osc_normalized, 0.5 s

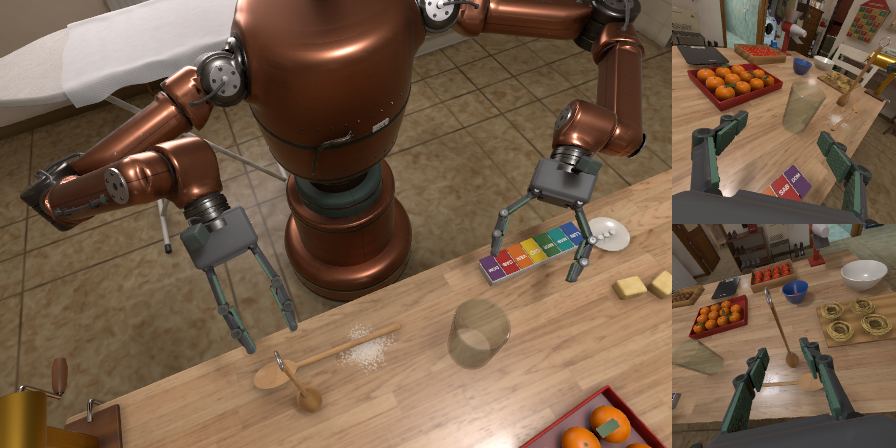R 629 -310 985, 78 9 -62, 12 -99 0, 56. L 668 148 897, 60 -68 -41, -75 -66 0, 116. Camera 888 -234 1571, -55 12 -83, 36 93 -11

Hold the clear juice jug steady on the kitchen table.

[0.173, 0.020, -0.036, 0.000, 0.000, 0.000, 0.43, 0.135, -0.310, -0.111, 0.000, -0.001, -0.139, -0.68]
